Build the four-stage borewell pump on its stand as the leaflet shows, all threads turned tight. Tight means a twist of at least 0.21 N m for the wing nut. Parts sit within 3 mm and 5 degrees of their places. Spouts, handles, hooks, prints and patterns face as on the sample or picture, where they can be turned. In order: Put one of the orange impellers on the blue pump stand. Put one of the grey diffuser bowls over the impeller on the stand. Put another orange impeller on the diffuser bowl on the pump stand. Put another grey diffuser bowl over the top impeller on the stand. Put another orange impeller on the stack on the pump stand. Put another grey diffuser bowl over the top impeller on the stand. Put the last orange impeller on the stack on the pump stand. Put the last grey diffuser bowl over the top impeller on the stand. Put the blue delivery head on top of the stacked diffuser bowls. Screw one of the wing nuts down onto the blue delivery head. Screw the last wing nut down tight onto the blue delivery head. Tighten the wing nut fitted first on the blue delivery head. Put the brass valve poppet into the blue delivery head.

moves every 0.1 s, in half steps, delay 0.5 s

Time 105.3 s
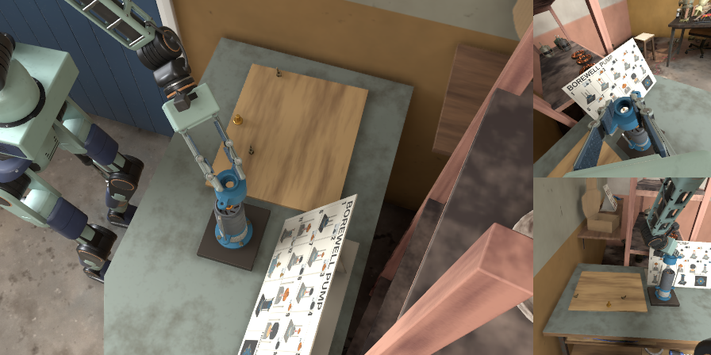C564 R473740368544554428414500448037e385636427

hold
hold
R498512500
R498526500
R500534500
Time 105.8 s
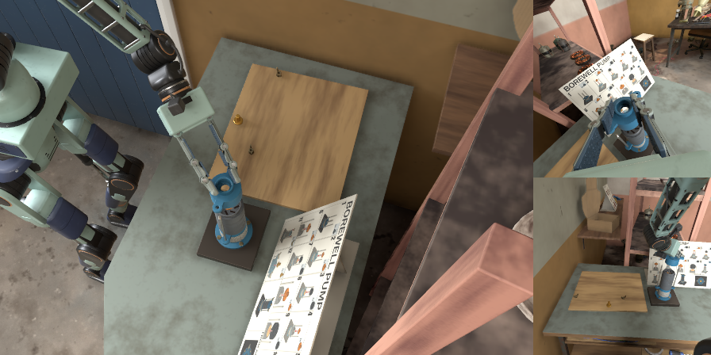C564 R471741367544554428414500448037e384636426

R500536502500498502500
R498530501
R498520501
R498514500
R500514500
R500514502
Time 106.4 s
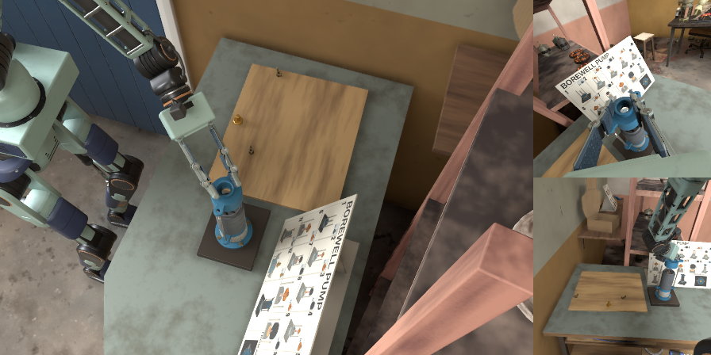C564 R471746367544554428414500448037e388638426

R500514502
R500514502
R500512500
R500506502
hold
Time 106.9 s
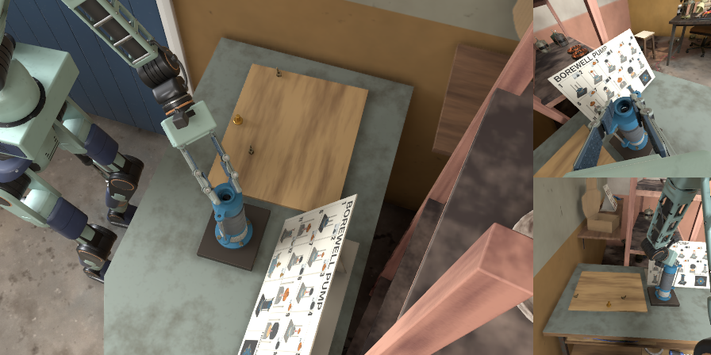C564 R471752367544554428415500447037e393641426

hold
R500502500500500500513
R500500500
hold
hold
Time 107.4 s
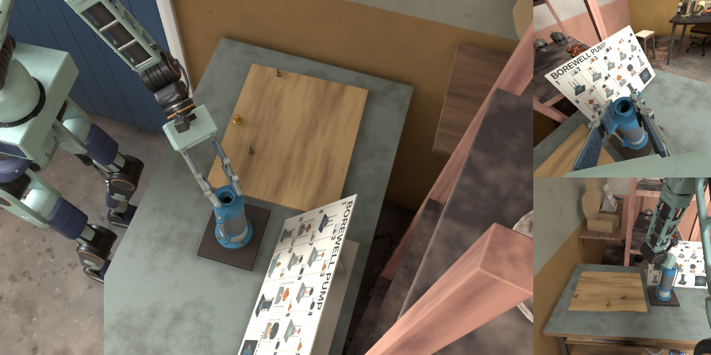C564 R471756367544554428415500447037e396642426

hold
hold
hold
R495488505503510503500
R491476512507520504500
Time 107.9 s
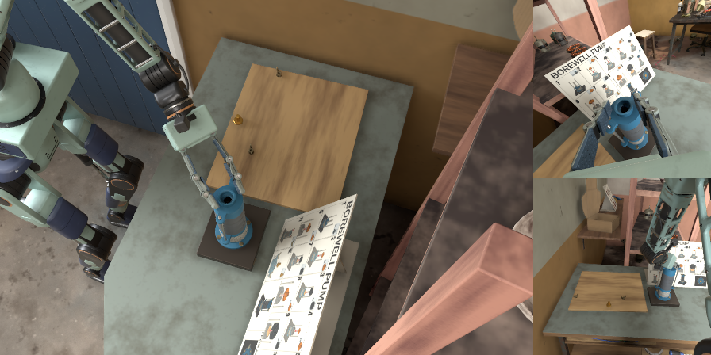C564 R471756367544554428415500447050e396642426

R486466523515534506500e479486493
R482460531521546507495e483488484
R478472540525550508500
R477490550525548506500
R482506547526550504500
R491512535529556501500
R500522533532562498500
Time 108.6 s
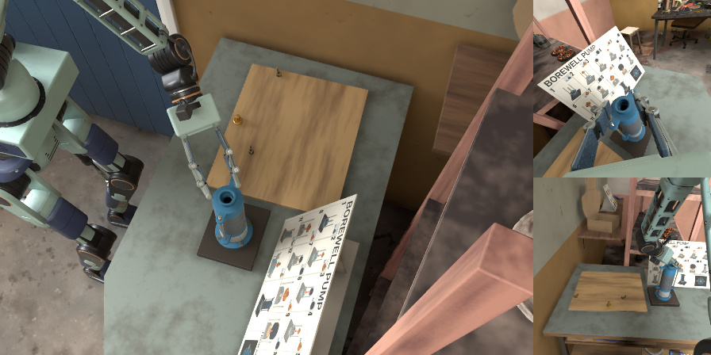C564 R469751369532559426408500460050e393640426

R505530538534566494500
R511540548533568490500
R517550558531570483500
R524560568528568480500
R531564574526566478500
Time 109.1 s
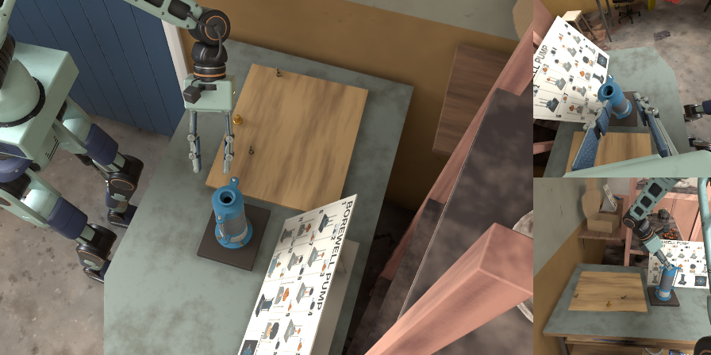C564 R465749382492579439401501514046e397643424

R534570577523564475500
R536572577519560474500
R536572577514554477500
R537570573510550476500
R531560559507542479500
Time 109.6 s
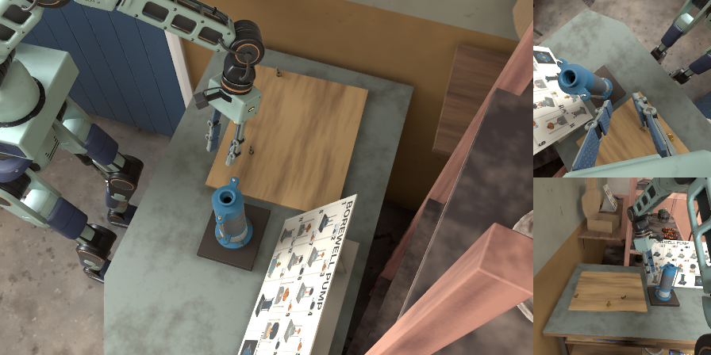C564 R469762397476594475429501571045e409653418

R522542543505534481500
R514526526503524486500
R507512514502514492500
hold
R500500500
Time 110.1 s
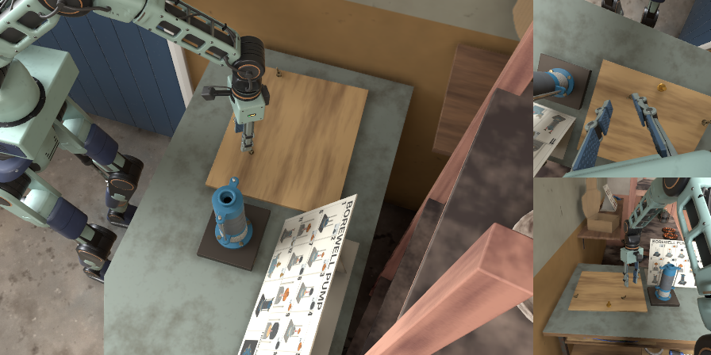C564 R479780416490599497471500596045e415659419

hold
hold
hold
R500512500
R498526500
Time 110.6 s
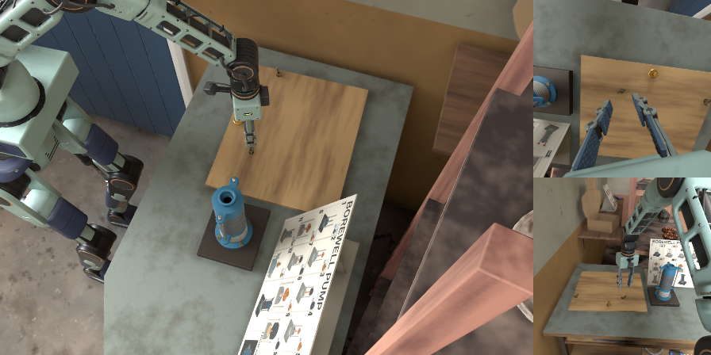C564 R482786422500600500490500600045e416660422

R498546500
R498558501499498498500
R500560502
R500550500500500500500
R500536498
R500522500
R500510500
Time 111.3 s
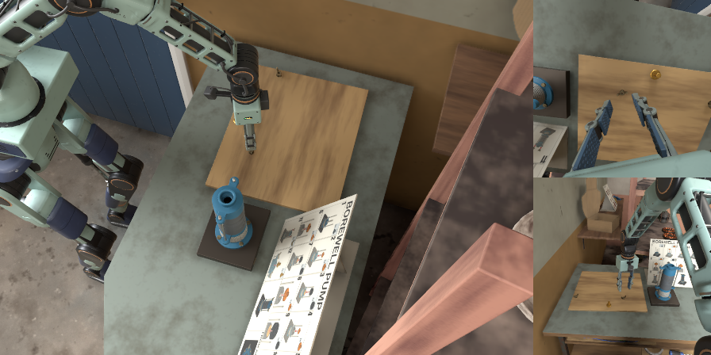C564 R482792422499600500490500600045e418662422

hold
hold
R500498500500500500476
hold
hold
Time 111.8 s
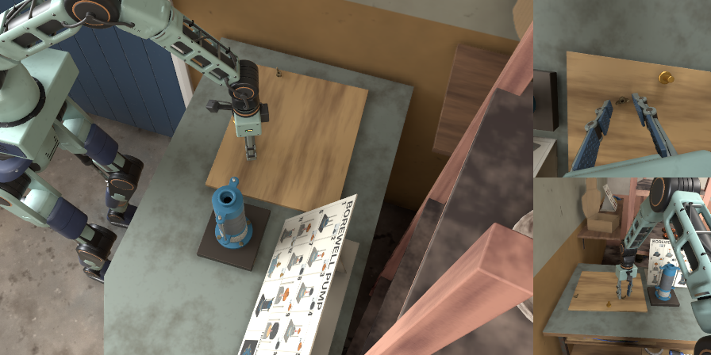C564 R482804422500600500490500599045e423669422

hold
hold
hold
hold
hold
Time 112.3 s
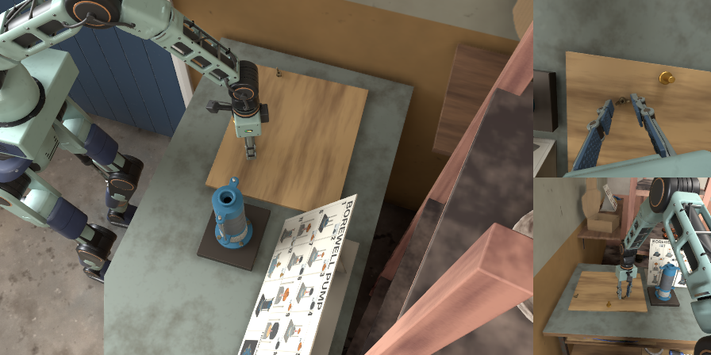C564 R482804422500600500490500599034e423669422

R500488500500492500500
R500470500500482500500
R499442496500464500500
R498418491500448500500
R496404483500444500500
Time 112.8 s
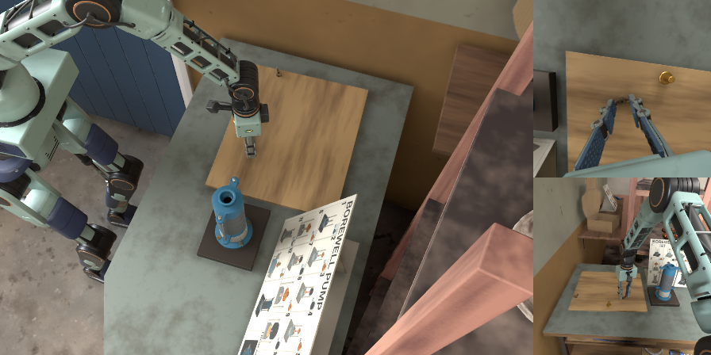C564 R482804422500600500490500599029e423669422

R496400474500444500500
R496398468500446502500
R497398464500450502500
R495398464500448500500
R493404461500444500500
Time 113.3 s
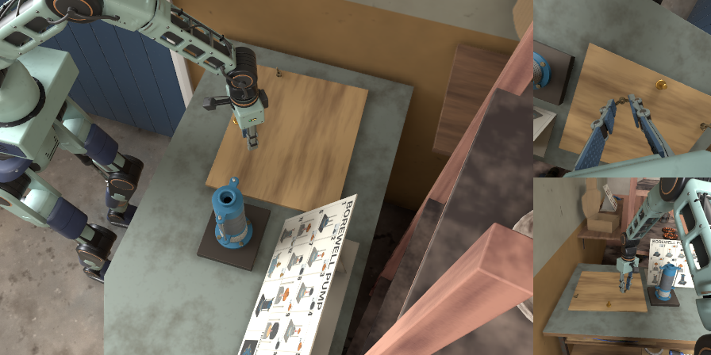C564 R482790421501600500459500591029e417662419

R495404453500442500500
R493412445500440502500
R491434430498436501500
R489456411498432500500
R488480400500436500500
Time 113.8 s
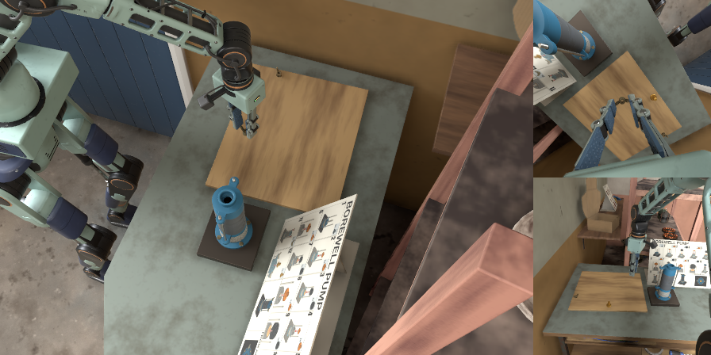C564 R480765413500600500423500564029e404650411

R487498402500444500500
R491506421500456500500
R494504443498468500500
R496502468498482500500
R500500485498492500500
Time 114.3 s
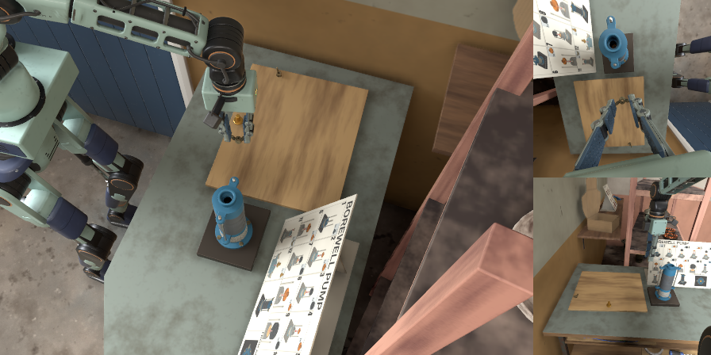C564 R478743393500600500400500504029e395645403

hold
R500502498
R500502500500500500500
R500500500
hold
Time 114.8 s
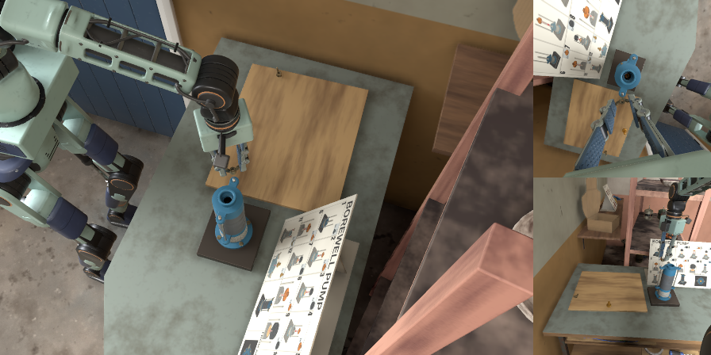C564 R475744377500600500404500473029e393648393

hold
R500502500500488500500
R500504500500472500500
R498510500500448500500
R498514500500426500500
R500514500500412500500
R500514500500408500500
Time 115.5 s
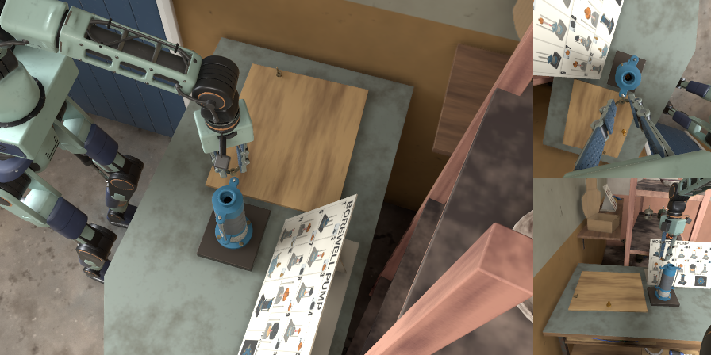C564 R476744376500600500404500473029e393648393

R500514500500418500500
R500512500500434500500
R500510500498460500500
R500512502500482500500
R500512500500494500500
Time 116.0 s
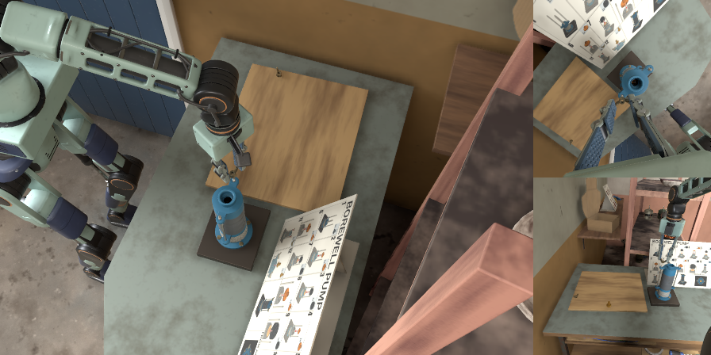C564 R475747376500600500432500426029e393650389

R500512500
R500512500
R498510500
hold
hold
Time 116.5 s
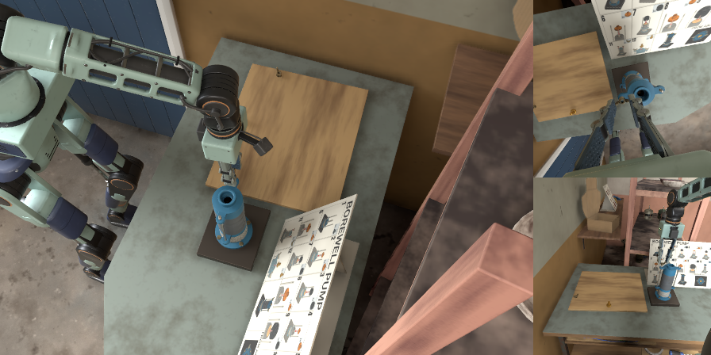C564 R475750376499600500477500403029e393653385

R498506500500528500500
R498504500500556500500
R498504500500580500500
R498502500502598500500
R498502500502606500500
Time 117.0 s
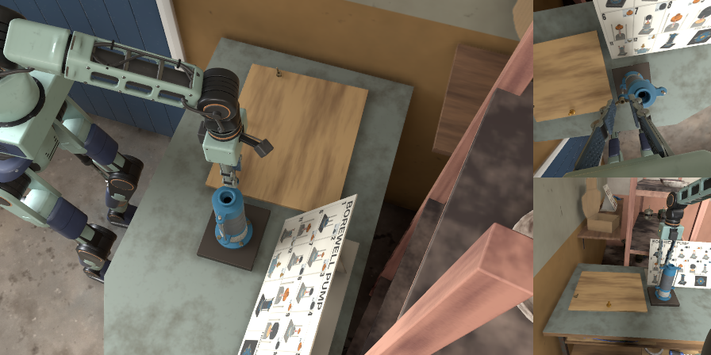C564 R476752376500600500478500402029e393653385

R498502500502608500500
R498502500502608500500
R498502500502606500500
R498502500500604500500
R498502500500606500500
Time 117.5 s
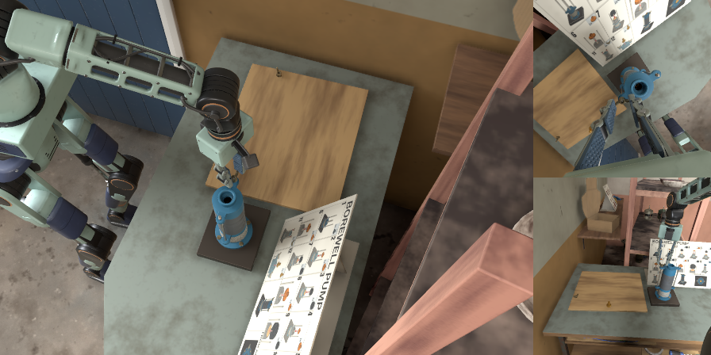C564 R476752376500600499430499429029e394651389

R500502500500606500500
R500502500500606500500
R500502500500606500500
R500502500500606500500
R500502500500606500500
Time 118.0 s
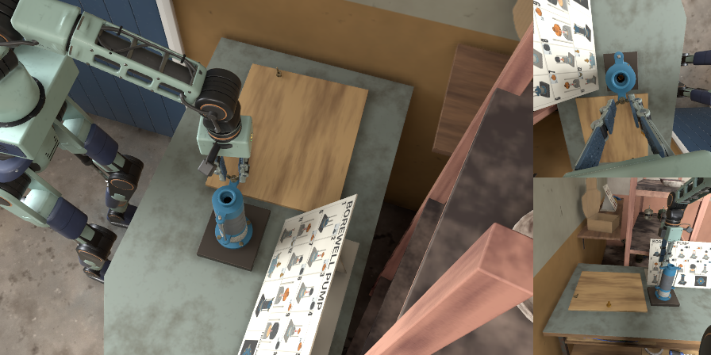C564 R475752376500600500402500520029e396649396

R500502500500604500500
R500502500500604500500
R500502500500606500500
R500502500500606500500
R500502500500604500500
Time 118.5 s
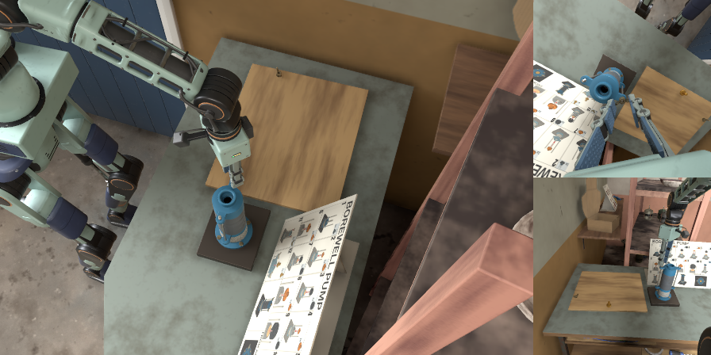C564 R475752376500600500456500590029e399648402

R500502500500606500500
R500502500500606500500
R500502500500604498500
R500502500500606498500
R500502500500606500500
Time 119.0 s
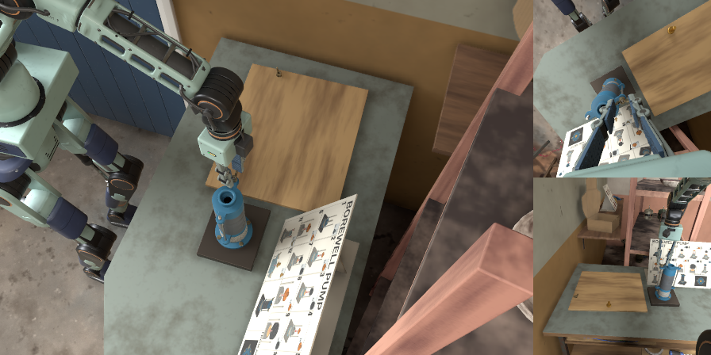C564 R475752376499600499559501581029e401648409

R500502500500606500500
R498502500500606498500
R498502500500604500500
R498502500500604500500
R498504500500606500500
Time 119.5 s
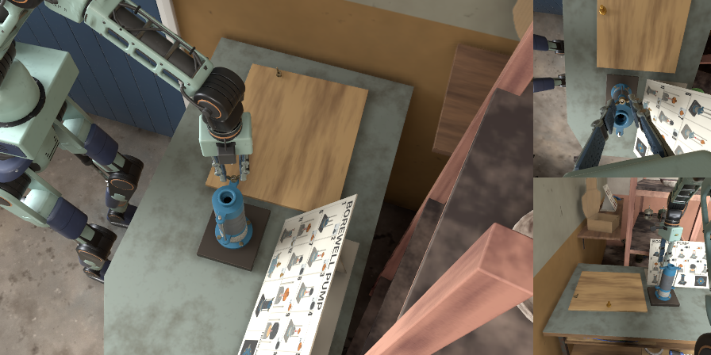C564 R475752377499600500600501494029e404649415

R498504500500606500500
R498504500500602502500
R498504500500592502500
R498504500500578502500
R498504500500560502500
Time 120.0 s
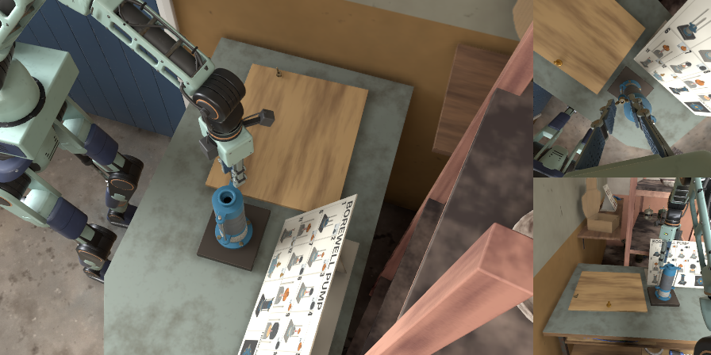C564 R475752376500600500549500413029e407650421

R498504501500538502510
R498504501500518502500
R500502500500506500500
hold
hold
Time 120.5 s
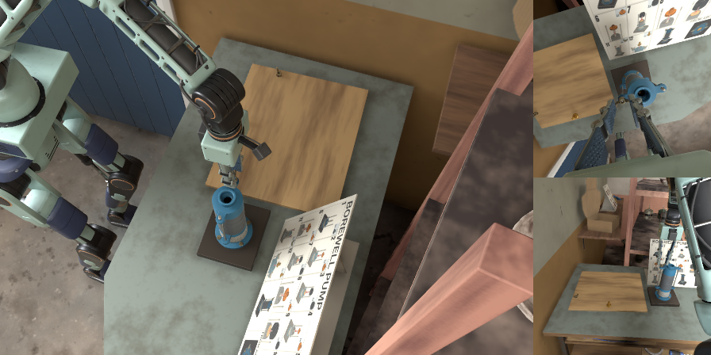C564 R476752376500600500462500407029e410653427

hold
R500500500500468500500
R500500500500434500500
R500500498500412500500
R500500500500402500500
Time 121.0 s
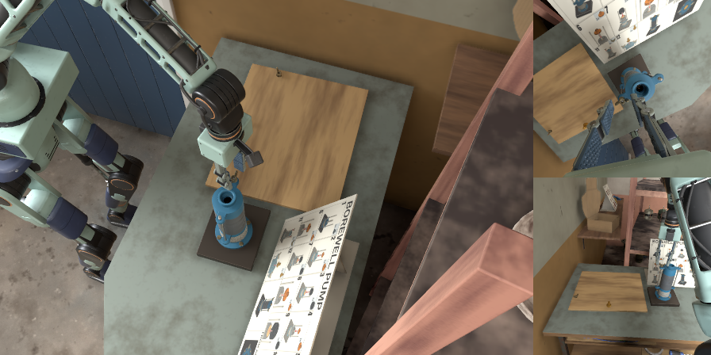C564 R475752376500600500446500416040e410654428

R500500500500398500500
R500500500500396500500
R502500500500396500500
R500500500500394500500
R500500500500396500500
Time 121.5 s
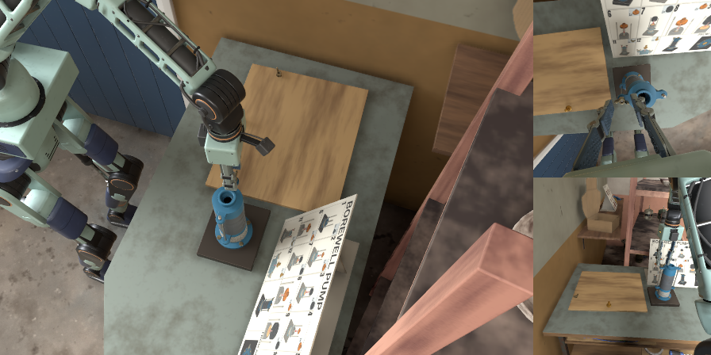C564 R475752376500600500495500400039e409652425

R500500500500396500500
R500500500500396500500
R500500500500394500500
R500500500502394500500
R500500500502396500500
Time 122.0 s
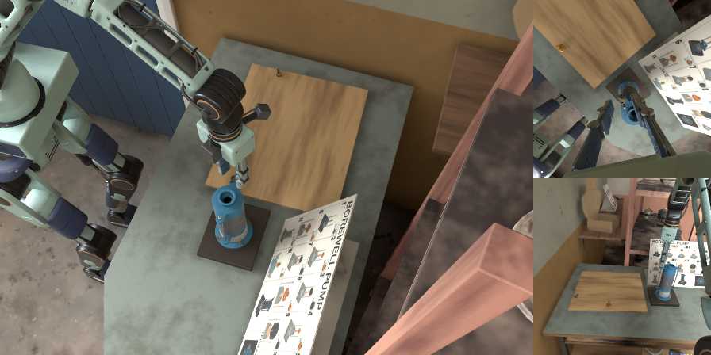C564 R475752376499600500581500441039e406650419

R500500500500396500500
R500498500500396500500
R500498500500396500500
R500500500500394500500
R500500500500394500500
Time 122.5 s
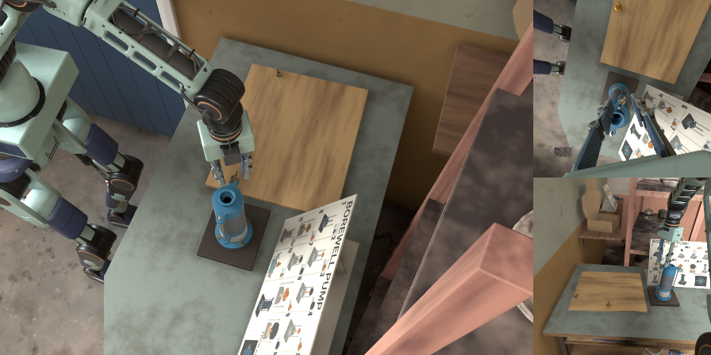C564 R475752376499600500594501535039e403649412

R500500500500396500500
R500500500500396500500
R500500500500396500500
R500500500500396500500
R500500500500396500500
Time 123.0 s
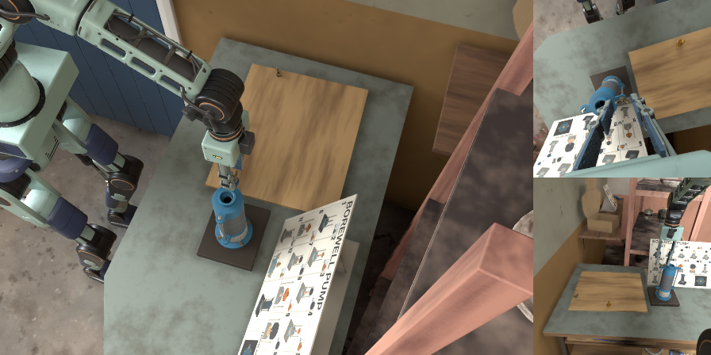C564 R475752376499600500522500598039e401648406

R498500500500396500500
R498500500500396500500
R500502500500396500500
R500502500500394500500
R500500500500396500500
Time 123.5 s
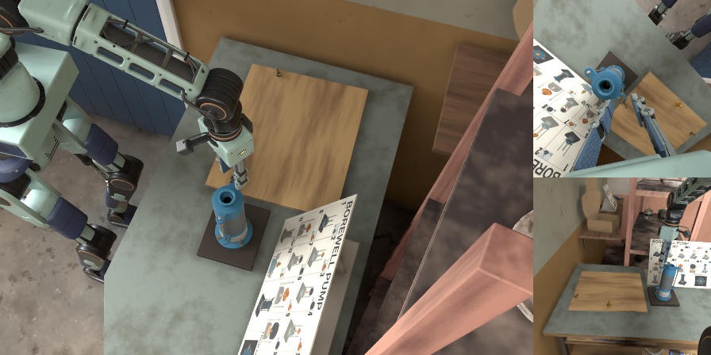C564 R475752376499600499431500572039e398649400

R500498500500398500500
R500500498500404500500
R500500498500412500500
R500500500500432500500
R500500500500454500480
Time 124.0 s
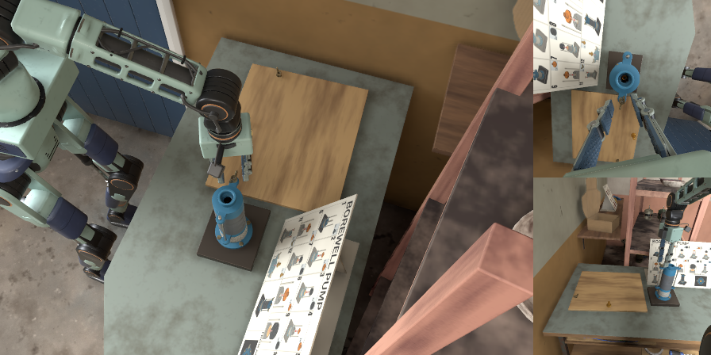C564 R475752376499600499402499481039e396650394

R500500502500478500500
R500500500500494500500
hold
hold
hold
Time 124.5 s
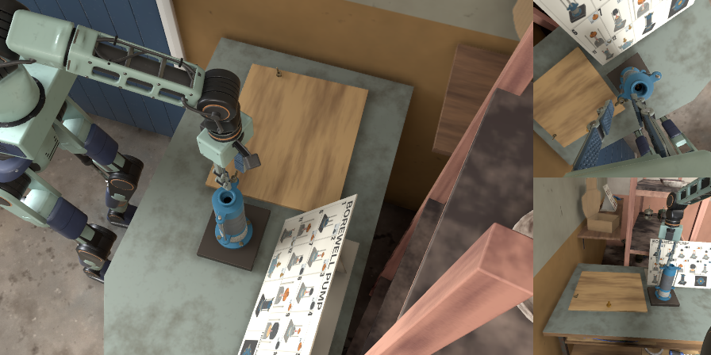C564 R475752376499600499444499417039e394652388

hold
hold
R500500498500528500500
R500500500500558500500
R500500500500582500500
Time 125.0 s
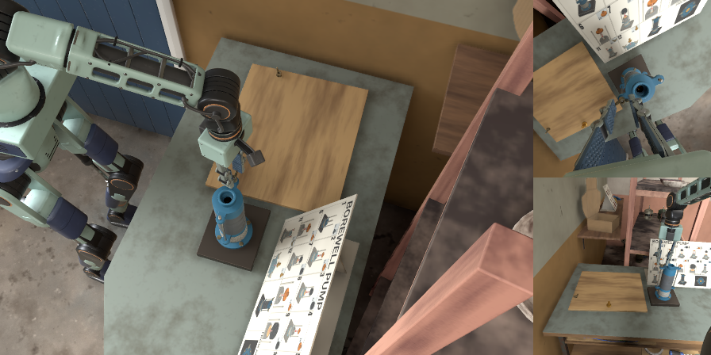C564 R475752376499600500449499414029e394652387

R500502500500598500500
R500502500500604500500
R500502500500606500500
R500502500500608500500
R500502500500608500500
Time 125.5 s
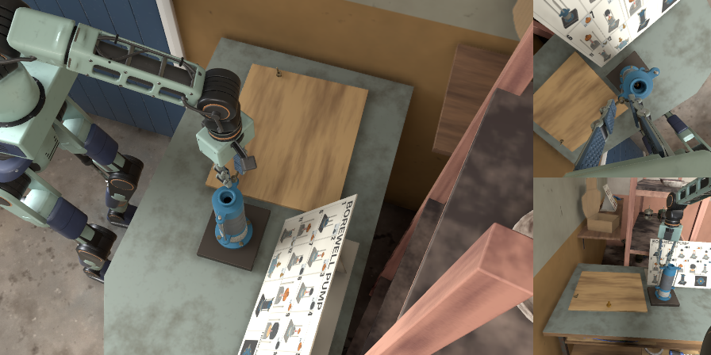C564 R475752376499600500432499426029e395652389

R500502500500606500500
R500502500500606500500
R500502500500608500500
R500502500500608500500
R500502500500608500500
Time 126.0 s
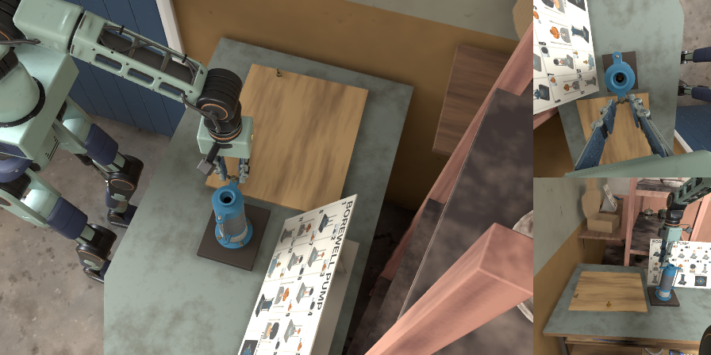C564 R475752376499600500403499524029e397650396

R500502500500606500500
R500502500500606500500
R500502500500606500500
R500502500500606500500
R500502500500606500500
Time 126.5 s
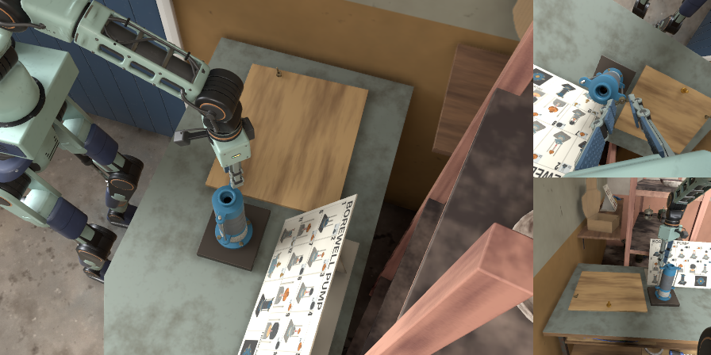C564 R475752376499600500460500592029e399649402

R500502500500606500500
R500502500500606500500
R500502500500608500500
R500502498500606500500
R500502500500608500500
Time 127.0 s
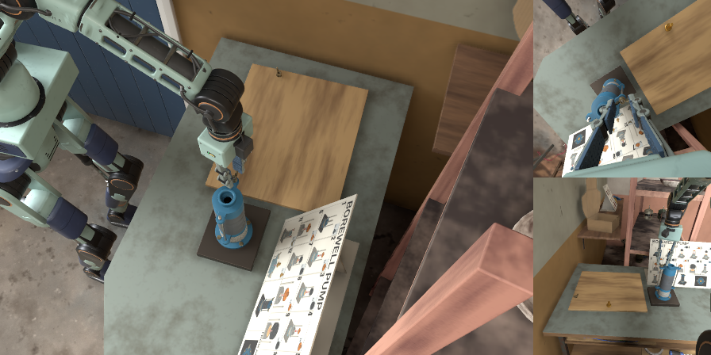C564 R475752376499600500564501577029e401648408

R500502500500608500500
R500502500500608500500
R500502500500604500500
R500502500500604500500
R500502500500606502500
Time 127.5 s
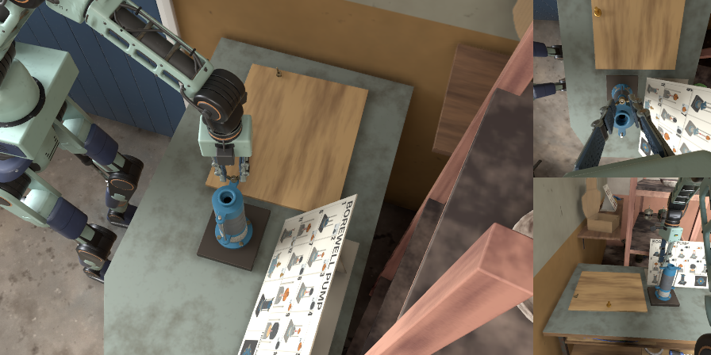C564 R475752376499600500600501497029e404649414

R500502500500608502500
R500502500500604500500
R500502500500594500500
R500502500500582502500
R500502500500560500500
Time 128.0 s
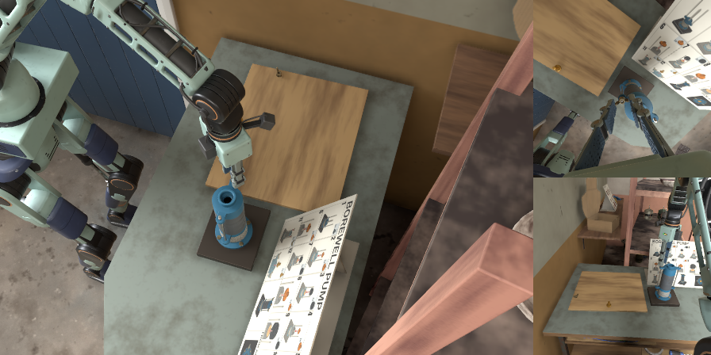C564 R475752376500600500542500409029e407651421

R500502500500540500510
R500502500500520500500
hold
hold
hold
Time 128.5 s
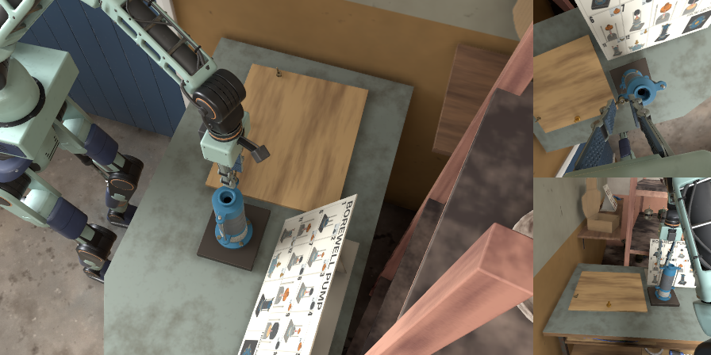C564 R475752376499600500458500409029e410653427

hold
R500500500500468500500
R500500500500434500500
R500500498500412500500
R500500500500402500500
R500498500500396500500
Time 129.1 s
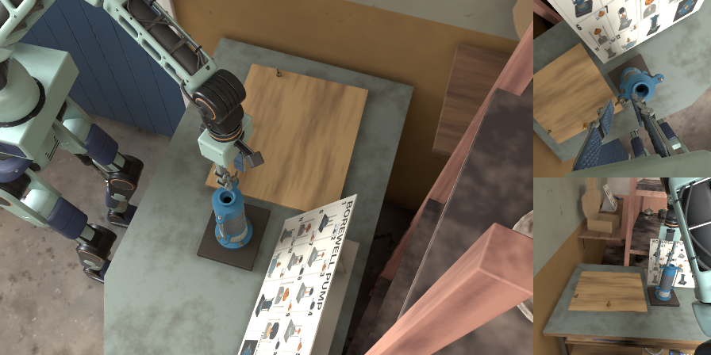C564 R475752376500600500446500416039e411654428

R500498500500394500500
R500500500500396500500
R500500500500396500500
R500500500500394500500
R500500500500396500500
